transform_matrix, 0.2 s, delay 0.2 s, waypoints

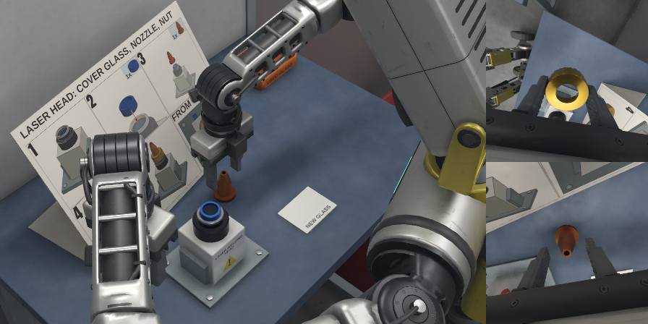R 447 -98 60, 0 0 -100, -26 -96 0, 53. L 391 238 232, 0 0 -100, 100 -6 0, 55. Base. Camera 2 673 1039, 32 -61 -73, -89 -46 0
right matrix: 0.965 -0.262 -0.002 0.447 -0.262 -0.965 -0.001 -0.098 -0.002 0.002 -1.000 0.060; gripper: 0.053
left matrix: 0.060 0.998 0.001 0.391 0.998 -0.060 -0.001 0.238 -0.001 0.001 -1.000 0.232; gripper: 0.055
base: 0.000 0.000 0.000

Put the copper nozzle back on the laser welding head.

right matrix: 0.965 -0.263 -0.001 0.447 -0.263 -0.965 0.000 -0.098 -0.001 0.000 -1.000 0.026
left matrix: 0.060 0.998 0.001 0.392 0.998 -0.060 -0.001 0.238 -0.001 0.001 -1.000 0.232; gripper: 0.043
base: -0.001 0.000 0.000
